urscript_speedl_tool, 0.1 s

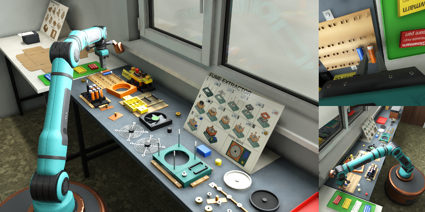R -380 840 2009, 0 100 0, -58 0 82, 23. Base. Camera 894, -1 49 87, 100 2 0

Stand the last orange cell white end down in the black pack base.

speedl(in_tool([0.000, -0.005, 0.075, 0.00, 0.00, 0.00]), a=5)
rq_move(202)
set_base([0.000, 0.000, 0.00])
